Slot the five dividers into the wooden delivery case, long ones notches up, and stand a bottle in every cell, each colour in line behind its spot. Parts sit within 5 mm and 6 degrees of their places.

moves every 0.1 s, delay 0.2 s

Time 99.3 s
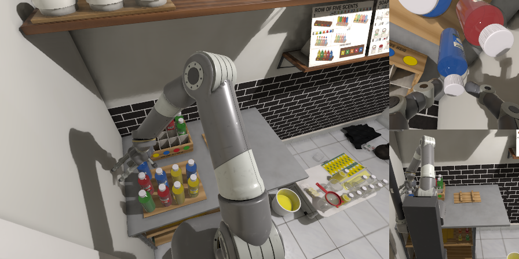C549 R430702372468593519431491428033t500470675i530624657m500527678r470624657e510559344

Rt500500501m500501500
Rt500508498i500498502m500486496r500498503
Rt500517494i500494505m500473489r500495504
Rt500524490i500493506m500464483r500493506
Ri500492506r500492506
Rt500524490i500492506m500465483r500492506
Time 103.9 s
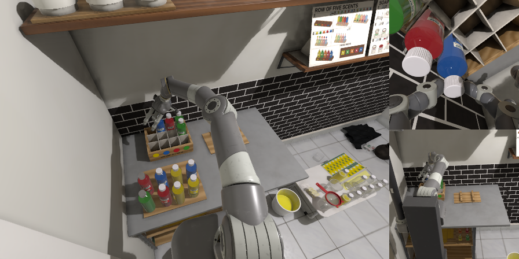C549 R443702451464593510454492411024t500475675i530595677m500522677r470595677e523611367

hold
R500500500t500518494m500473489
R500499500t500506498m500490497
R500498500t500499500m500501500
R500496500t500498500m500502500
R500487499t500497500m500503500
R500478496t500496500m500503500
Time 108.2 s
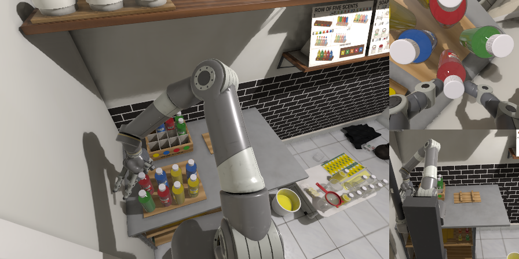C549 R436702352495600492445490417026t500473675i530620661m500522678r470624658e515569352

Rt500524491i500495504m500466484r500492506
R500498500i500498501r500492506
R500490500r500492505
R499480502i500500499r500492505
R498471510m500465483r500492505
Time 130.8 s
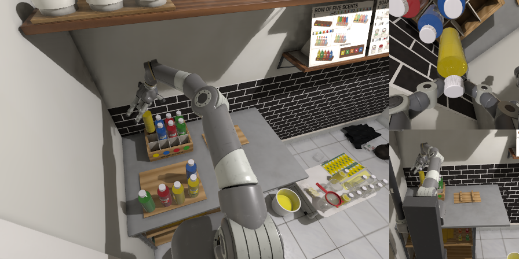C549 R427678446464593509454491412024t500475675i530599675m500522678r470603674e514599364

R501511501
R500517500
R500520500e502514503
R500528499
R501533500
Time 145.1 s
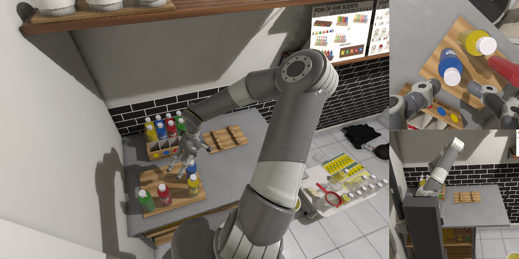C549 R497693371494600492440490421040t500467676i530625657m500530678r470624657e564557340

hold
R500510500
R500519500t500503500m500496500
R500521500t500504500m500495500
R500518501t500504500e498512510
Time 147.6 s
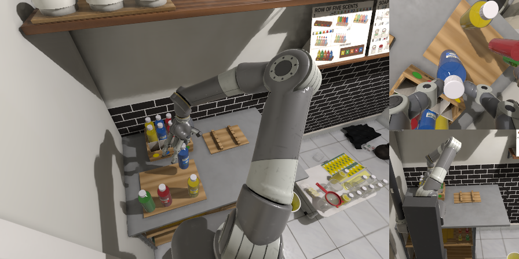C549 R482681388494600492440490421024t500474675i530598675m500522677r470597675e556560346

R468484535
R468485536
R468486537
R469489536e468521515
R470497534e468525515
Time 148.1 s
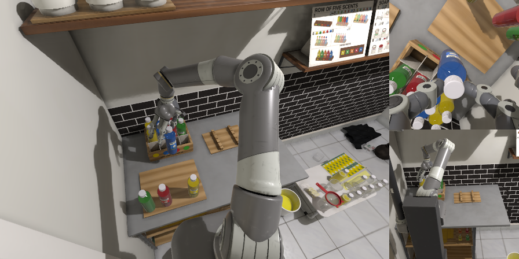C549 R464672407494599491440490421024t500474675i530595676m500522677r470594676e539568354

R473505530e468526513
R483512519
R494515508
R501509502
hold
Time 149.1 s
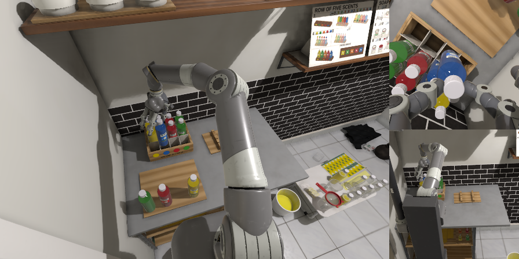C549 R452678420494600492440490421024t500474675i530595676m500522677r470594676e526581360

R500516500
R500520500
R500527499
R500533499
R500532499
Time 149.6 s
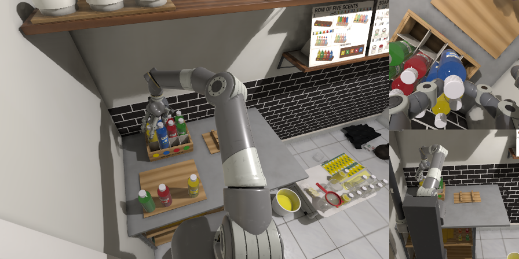C549 R452688420494600493440491421024t500474675i530595676m500522677r470594676e525586362

R500527500e499516505
R501519500501500500500e500513504
R501511500
R500503500
R500500499
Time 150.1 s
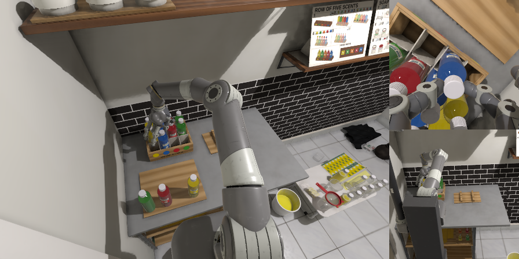C549 R452702420495600493440491421024t500474675i530595676m500522677r470594676e524594364

hold
R501499500
R501500500t500519493m500472488
Rt500507498m500489497
R500499499t500499500m500501500
R500498500t500498500m500502500
R500497500t500497500m500503500
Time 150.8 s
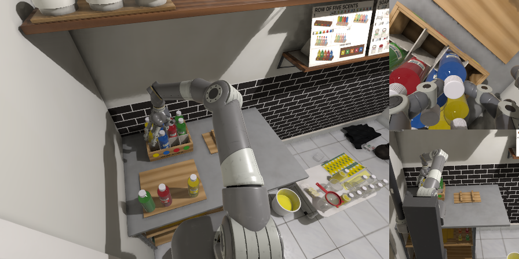C549 R452702420494600494440492421025t500474675i530595676m500523678r470594676e524593365

R500488499t500496500m500503500
R501478496t500495500i500513493m500505500r500513494
R502473482t500495500i500519490r500520489
R504474465500499500500t500498500i500519489r500517490
R506479454499497500500i500516489m500502500r500516489e522467488
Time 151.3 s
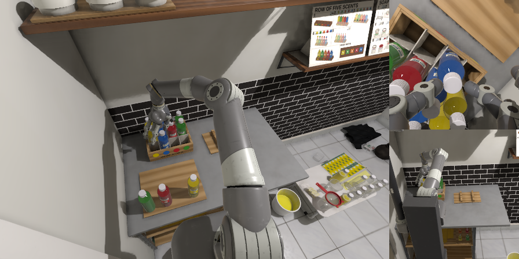C549 R452697419494600494440492421034t500469676i530597676m500527678r470596675e525590363

R507485448499497500500i500510492r500512492e522470487
R507491446499498500500i500509492e518472486
R506493446499497500500i500506495r500506495e515475486
R506494446499497500500i500504496r500503497e512477486
R507496446499498500500e510479485
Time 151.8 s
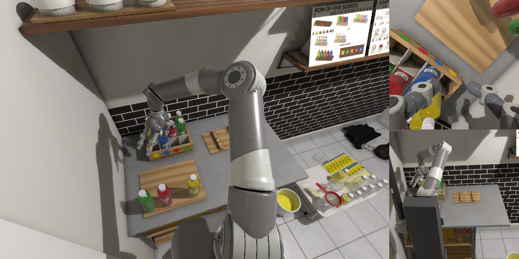C549 R456687395494600494443492418040t500467676i530620661m500530678r470621660e536572356

R506497446498497500500e508481486
R506497446498497500500i500504496e506482486
R506499446499497500500i500505496e504482486
R507501446499497500500e502485487
R507506448499498500500i500505496e499488490
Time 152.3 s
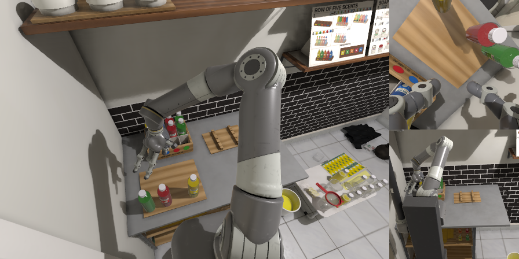C549 R460685362495600493447491415040t500467676i530620661m500530678r470624657e541557346

R506511451499498500500i500501498e494493494
R503517466
R502520484499499500500i500501499
R501514495i500503497
R500505499i500503497
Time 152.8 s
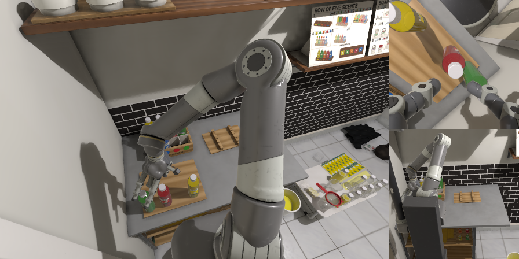C549 R463689339495600493450491414040t500467676i530622660m500530678r470624657e539553343

Ri500504496
hold
R500501501i500505496
R500509501
R500517500t500503500m500497500
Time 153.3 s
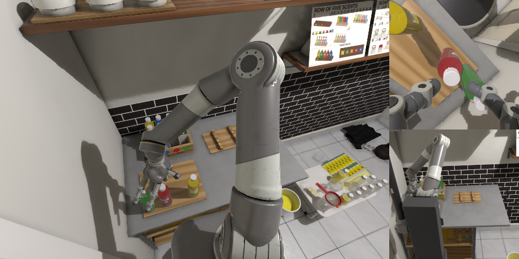C549 R463693337495600492451491413040t500467676i530621661m500530678r470624657e537555345

R500520500t500505500m500495500
R500519500
R500512500t500504500m500495500
Rt500504500m500495500
Rt500504500m500495500
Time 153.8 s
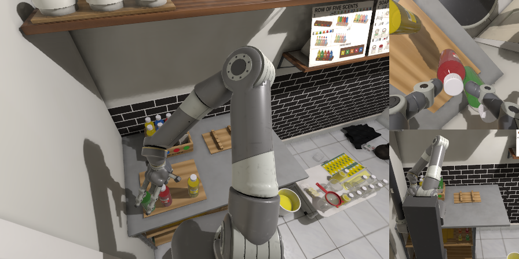C549 R463702337495600492451490413033t500471676i530625657m500527678r470624657e533560348

Rt500499500m500499500
Rt500508497i500498502m500487495r500497502
Rt500517494i500494505m500474489r500494505
Rt500525490i500493506m500464482r500492506
Ri500492506r500492506
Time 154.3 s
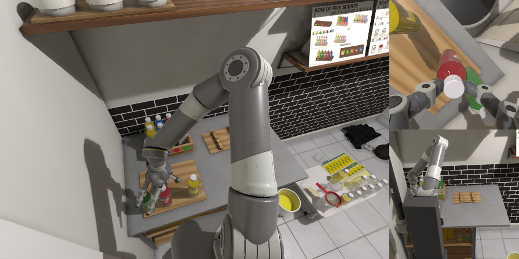C549 R463703337495600492451491413026t500473676i530624657m500523678r470623658e532560349

Rt500524490i500492506m500465483r500492506
R500498500i500492506r500492505
R501492500i500492505r500492505
R501483501i500492505r500492505
R506475507i500492505r500493504
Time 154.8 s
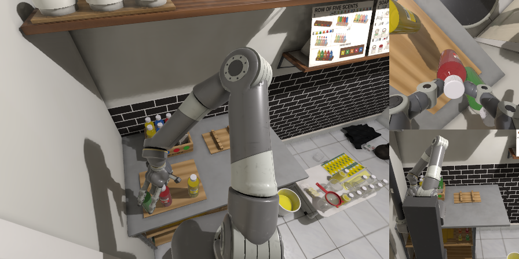C549 R463702337495600492451490413024t500475675i530611668m500522677r470610667e533559348

R512468515i500492505r500494504
R518469526i500492505r500494504
R523474535500501500500i500494503r500494503e534495490
R523478541r500493504
R522481544499501500500
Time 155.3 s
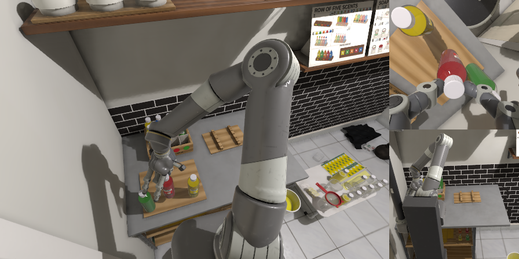C549 R469688346495600492451491413024t500475675i530601674m500522677r470602673e543553342

R519484546i500497501r500496502
R515486547500502499500
R511487549
R507487549
R503487550501501500500
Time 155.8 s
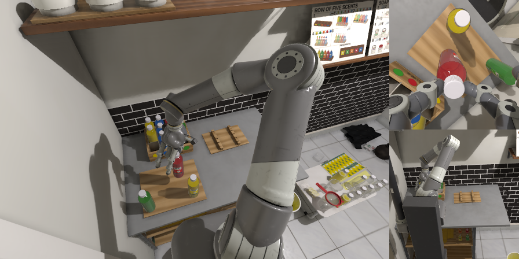C549 R480678374495599491449490415024t500475675i530596676m500522677r470595676e556555341

R499487550501502500500e494515514
R495488550
R491489550
R486491549501501500500
R482493548501502500500
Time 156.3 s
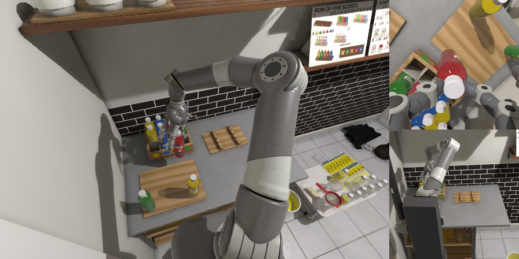C549 R479672399495599491447490416024t500475675i530596676m500522677r470594676e553562348

R481499545
R481506540
R486513526e480525514
R493517511
R499512502502501500500
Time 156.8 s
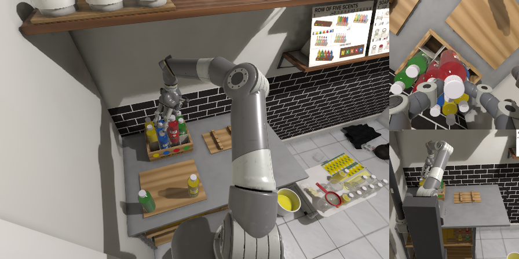C549 R469673423494599491446489417024t500475675i530596676m500522677r470594676e538575358

hold
hold
hold
R500505500
R500512500
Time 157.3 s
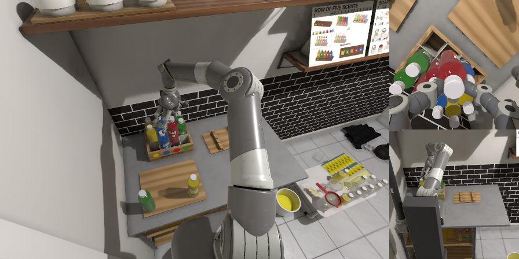C549 R468677425495600492445491417024t500475675i530596676m500522677r470594676e536580360

R500517499
R500520499
R500527500
R500533500
R500533500
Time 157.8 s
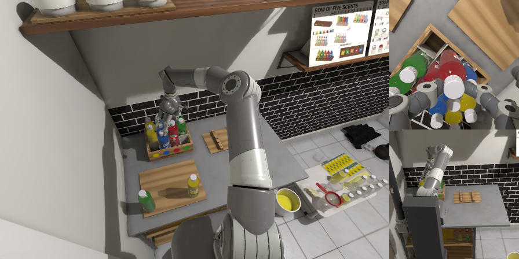C549 R468687425495600492445491417024t500475675i530596676m500522677r470594676e535584362

R501527500e500517506
R501517499e501513505
R500510499
R500504500
hold
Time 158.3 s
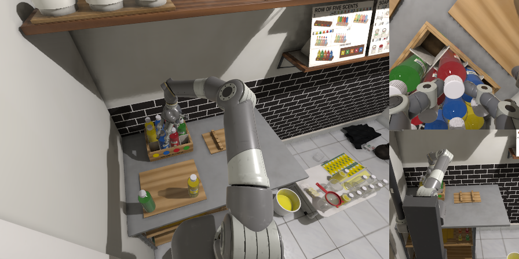C549 R468702425495600492445491417024t500475675i530596676m500522677r470594676e534594365

hold
Rt500518494i500499500m500473489
Rt500506498m500490497
R500498500t500499500i500501500m500501500
R500496500t500498500i500501500m500502500
R500487499t500497500m500503500
R500478496t500496500m500503500
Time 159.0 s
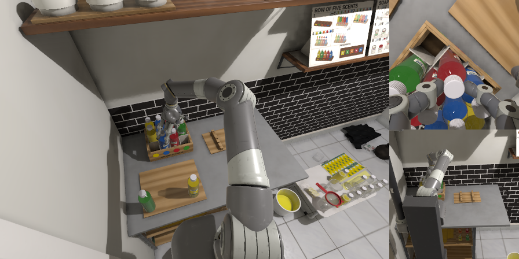C549 R468702425494600492445491417028t500473675i530596676m500524678r470594676e534593365

R496474483500499500500t500494500i500514492m500505500r500514493
R491475469t500496500i500517490r500517491
R487480459500498499500i500517490r500517490
R486487454499498499500i500515489m500502500r500516489e506476489
R486491452499498500500i500512491r500514490e507480490
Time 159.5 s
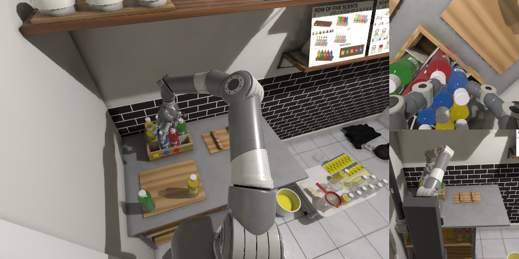C549 R465690416495600493446491416038t500468676i530608669m500529678r470607670e537583362

R486493452499498500500i500510492r500511492e504481490
R486495451499498500500r500506495
R486496451499498500500
R485496452499497500500i500502499
R486497452r500502498
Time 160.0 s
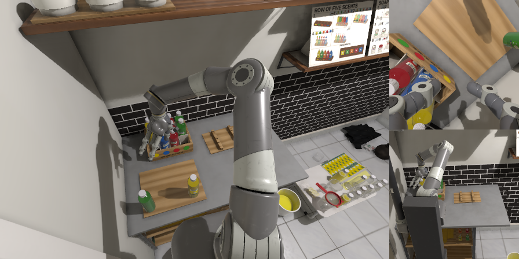C549 R458686389496600493449492414040t500467676i530623658m500530678r470624658e539571356

R486497451499498501500r500503497e495489493
R485496451499497501500e494490493
R486497452e490491493
R486498452499498500500e487491494
R486501452499498500500r500504496e485493495
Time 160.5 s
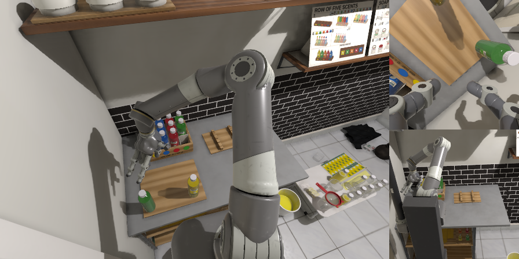C549 R449684359495600492453491412040t500467676i530625657m500531678r470622659e534561350

R486503452499498500500e482495495
R486508454499497500500e480498497
R488513459e478502500
R492518473500499500500e482507504
R497519487e488509505
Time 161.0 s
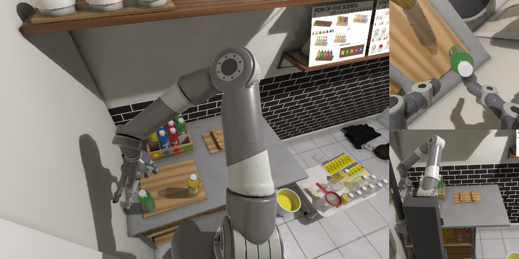C549 R443687335496600492457491410040t500467676i530625657m500531678r470622659e526559347

R500512496e495506504
Re500502502
hold
hold
R500509500
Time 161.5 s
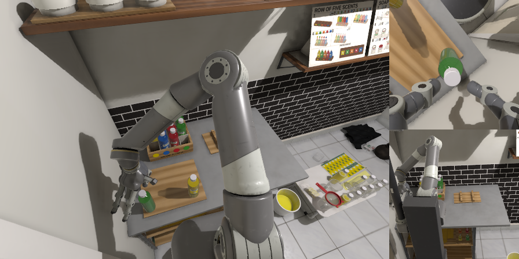C549 R442693330496600492457491410040t500467676i530625657m500531678r470622659e520562349

R500519500t500504500m500496500r500502498
R500521500m500495500
R500518500t500504500m500495500
R500511500t500504500m500495500r500503497
Rt500504500m500495500
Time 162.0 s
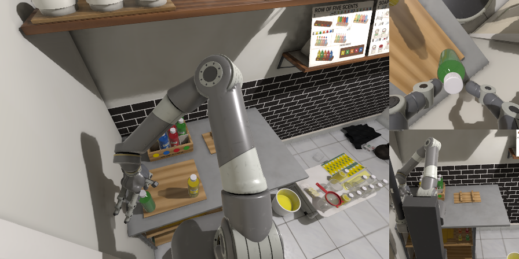C549 R442702330496600491457491410033t500470675i530625657m500526678r470621660e516566351

Rt500504500m500495500
Rt500499500m500499500
Rt500508497i500497502m500486495r500502498
Rt500517494i500494505m500473488r500499501
Rt500525490i500493506m500464482r500495504
Ri500492506m500466483r500493505
Ri500492506m500465483r500492506
